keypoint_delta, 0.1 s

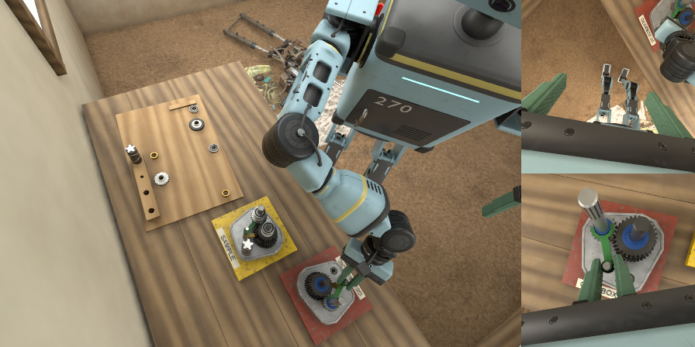R 292 757 95, -28 87 -41, -82 0 57, 17. L 517 443 161, 0 100 0, -94 0 34, 110. Base. Camera 1624, 8 88 47, 100 -9 0

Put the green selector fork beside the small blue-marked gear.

R500496500486500510514500490 L500500500 B500500500
